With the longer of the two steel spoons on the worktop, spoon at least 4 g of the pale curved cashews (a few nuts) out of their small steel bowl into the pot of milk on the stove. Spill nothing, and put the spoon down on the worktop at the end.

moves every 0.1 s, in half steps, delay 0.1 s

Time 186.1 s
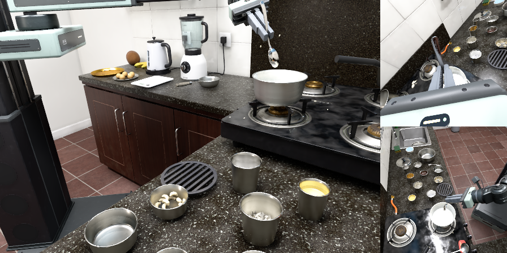C524 R553524445532554423406529481006e506487501

R478504485520498470500
R479504484521498471500
R479502484521500471500
R480500482521502471500
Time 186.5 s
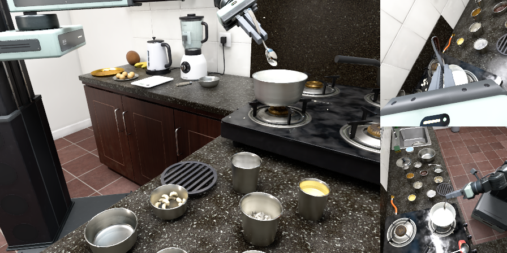C524 R548525442547556432416552485006e492487493

R481500480522504474500
R478504466522510478500
R473510450523516483500
R469518429521520491500
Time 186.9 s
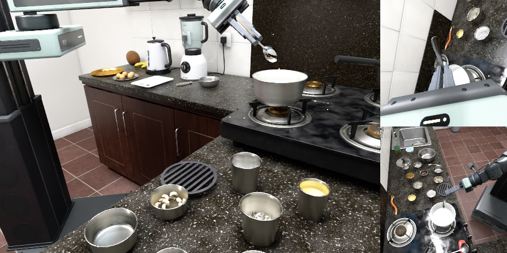C524 R543525437555557439428569499006e482487484

R462524413517522498500
R455524409519520499500
R449520413519518495500
R441520418522516490500
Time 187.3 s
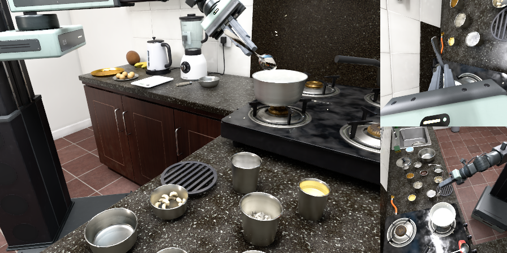C524 R535530419549564440432571520006e479487469

R438522420527514490500
R436524424528514491500
R437526429530516492500
R438526436530516492500
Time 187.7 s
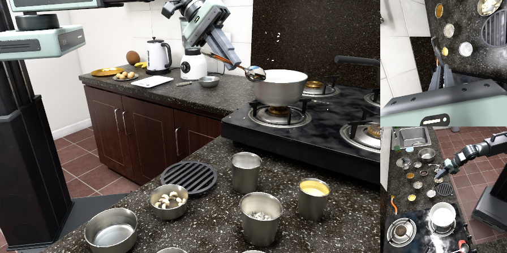C524 R522535401548571448441570541006e469487450

R437524441532514493500
R438524448532514493500
R437524452534516494500
R440522456533514496500
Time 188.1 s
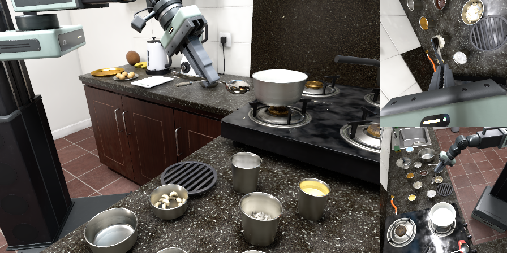C524 R508540388547579461451560563006e458487431

R441520459533514496500
R442518464533514498500
R440516468533514498500
R441512470533514498500
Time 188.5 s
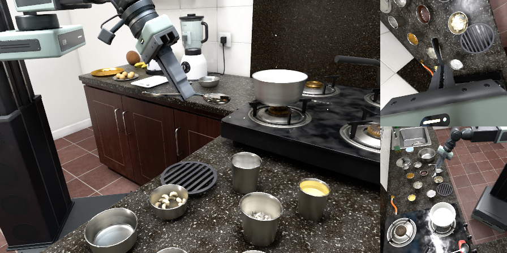C524 R495545379546586477461543581006e448487414

R442510473533514498500
R444506477534512501500
R443504479534512501500
R444502481534512501500
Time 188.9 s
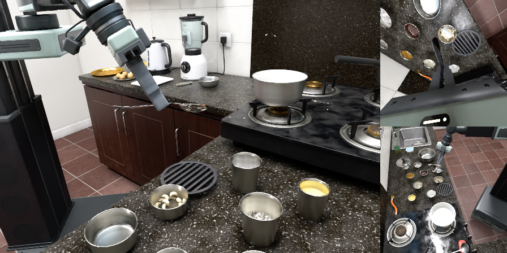C524 R482547373546589495470521593006e438487398

R443498483534512501500
R444494486534512501500
R447490488533510503500
R457490491527508502500
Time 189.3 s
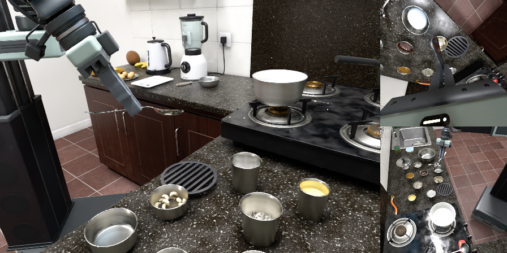C524 R470546370546588513479496598006e428487383

R469492494518506501500
R483494497511504502500
R496498500
hold
